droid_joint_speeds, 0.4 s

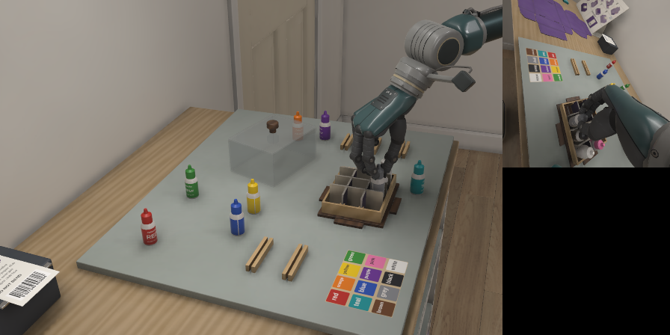R joints 81 85 -89 134 81 -48 4, 392 -195 98, -1 0 -100, 70 72 -1, 12, tips 15 32 124, 24 59 125, 6 59 125, -10 41 62, -21 40 56. Torso joints 634. Base. Camera 222 691 596, 37 -79 -48, -92 -40 -5

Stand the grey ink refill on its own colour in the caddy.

[-0.09, -0.02, -0.05, -0.02, -0.11, 0.09, 0.02, 1.00, 0.002, 0.014, -0.003, -0.002, -0.003, -0.001, 0.000, -0.003, -0.001, 0.000, 0.000, -0.008, 0.000, 0.002, -0.004, 0.000, 0.000, 0.000, 0.000]
